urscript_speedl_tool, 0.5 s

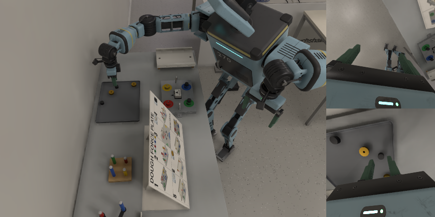R -282 949 981, 1 100 0, -11 0 99, 37. L 357 719 556, 0 100 0, -66 0 75, 110. Base. Camera 1006, -1 77 63, 100 1 0

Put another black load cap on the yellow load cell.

speedl(in_tool([0.000, 0.004, 0.031, 0.00, 0.00, 0.00]), a=5) # right
rq_move(168) # right
speedl(in_tool([0.000, 0.000, 0.000, 0.00, 0.00, 0.00]), a=5) # left
rq_move(0) # left
set_base([0.000, 0.000, 0.000])
